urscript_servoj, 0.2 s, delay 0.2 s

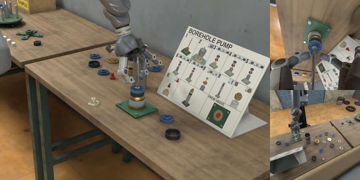R joints -21 41 -22 111 -25 26 -15, 615 -63 121, 18 -34 -92, 87 50 -2, 29, tips 0 -28 159, 30 124 157, 0 25 161, -30 124 157. Torso joints 794. Base. Camera -5 -1420 806, 37 82 -44, 92 -40 2
servoj([-0.3715, 0.7186, -0.3758, 1.9305, -0.4285, 0.4586, -0.2609])
rq_move(206)
set_thumb([0.000, -0.028, 0.159])
set_index([0.030, 0.124, 0.157])
set_middle([0.000, 0.025, 0.161])
set_ring([-0.030, 0.124, 0.157])
set_torso([0.794])
set_base([0.000, 0.000, 0.0000])

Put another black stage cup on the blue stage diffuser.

rq_move(0)
set_thumb([0.000, -0.089, 0.177])
set_middle([0.000, 0.089, 0.178])
set_ring([-0.030, 0.124, 0.158])
